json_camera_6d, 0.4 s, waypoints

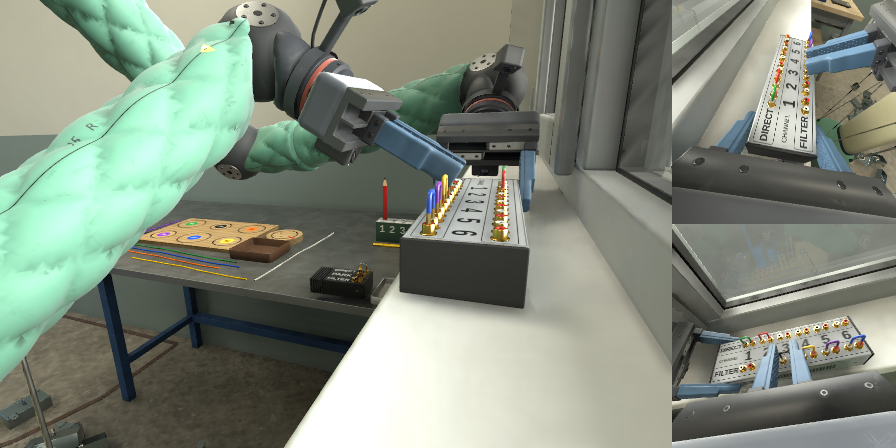R 95 -49 340, 81 55 -19, -39 26 -88, 16. L 155 -30 424, -29 76 -58, -92 -7 38, 75. Camera 367, -4 -96 -27
{"right": {"position": [0.095, -0.049, 0.340], "rotation": [0.436, -0.792, -0.428, -0.388, 0.264, -0.883], "gripper": 0.016}, "left": {"position": [0.155, -0.030, 0.424], "rotation": [-0.250, -0.644, -0.723, -0.923, -0.068, 0.379], "gripper": 0.075}}

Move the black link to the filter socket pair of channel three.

{"right": {"position": [0.096, -0.046, 0.340], "rotation": [0.441, -0.788, -0.429, -0.388, 0.264, -0.883], "gripper": 0.031}, "left": {"position": [0.155, -0.025, 0.426], "rotation": [-0.254, -0.637, -0.727, -0.922, -0.068, 0.381], "gripper": 0.065}}
